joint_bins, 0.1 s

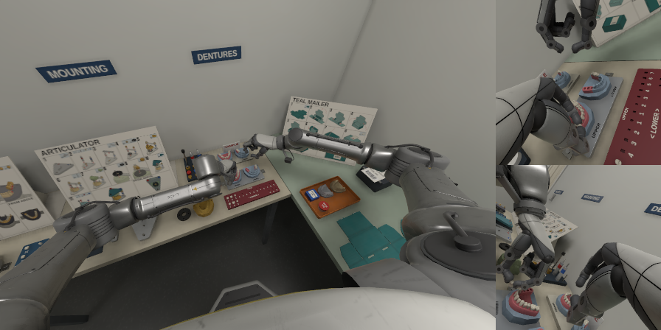R joints 44 57 -55 100 116 -20 -51, 669 -142 982, 25 50 -83, 38 74 56, 6, tips 17 35 123, 19 66 124, 7 47 80, -10 44 71. L joints 48 28 -71 102 25 -60 61, 601 -48 898, -5 -12 -99, -88 48 -1, 0, tips 18 -40 122, 19 -61 123, 7 -47 76, -11 -44 67. Torso joints 830. Base. Head -12 48. Camera 133 -18 1526, 65 -14 -75, -21 -98 0

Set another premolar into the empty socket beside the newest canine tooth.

128 128 128 128 128 128 128 12 128 128 128 128 128 128 128 128 128 128 128 128 138 131 123 120 152 144 101 0 128 128 128 128 128 128 128 128 128 128 128 128 128 128 128 128 128 128
